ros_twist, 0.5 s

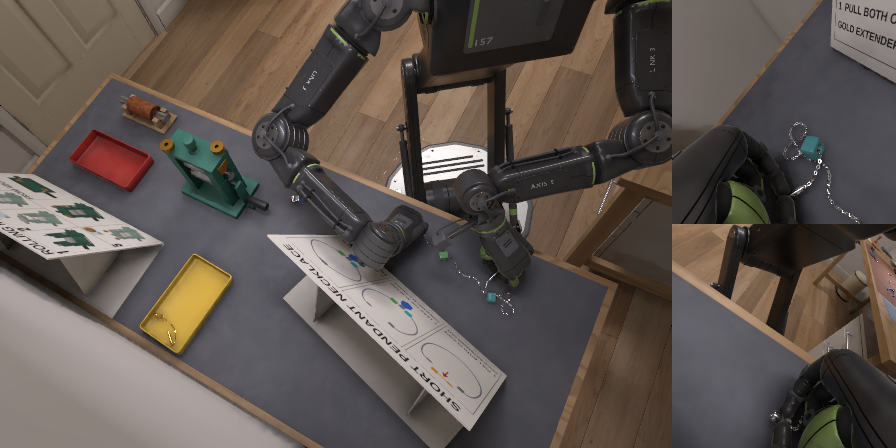R 348 -245 846, 0 -1 -100, -77 63 0, 0, tips 18 35 106, 19 54 108, 7 45 62, -11 43 56, -22 42 51. L 461 -62 854, 0 1 -100, -82 -57 -1, 0, tips 18 -37 106, 19 -52 108, 7 -45 63, -10 -42 56, -22 -42 51. Base. Camera 778 -302 1871, -43 -7 -90, 10 99 -12

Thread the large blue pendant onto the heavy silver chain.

right_twist: {linear: {x: 0.000, y: 0.000, z: 0.000}, angular: {x: 0.00, y: 0.00, z: 0.00}}
right_gripper: {position: 0.000}
right_thumb: {thumb_x: 0.000, thumb_y: 0.000, thumb_z: 0.000}
right_index: {index_x: 0.000, index_y: 0.000, index_z: 0.000}
right_middle: {middle_x: 0.000, middle_y: 0.000, middle_z: 0.000}
right_ring: {ring_x: 0.000, ring_y: 0.000, ring_z: 0.000}
right_little: {little_x: 0.000, little_y: 0.000, little_z: 0.000}
left_twist: {linear: {x: -0.020, y: 0.013, z: -0.013}, angular: {x: 0.00, y: 0.00, z: -0.08}}
left_gripper: {position: 0.000}
left_thumb: {thumb_x: 0.000, thumb_y: 0.000, thumb_z: 0.000}
left_index: {index_x: 0.000, index_y: 0.000, index_z: 0.000}
left_middle: {middle_x: 0.000, middle_y: 0.000, middle_z: 0.000}
left_ring: {ring_x: 0.000, ring_y: 0.000, ring_z: 0.000}
left_little: {little_x: 0.000, little_y: 0.000, little_z: 0.000}
cmd_vel: {linear: {x: 0.000, y: 0.000}, angular: {z: 0.000}}
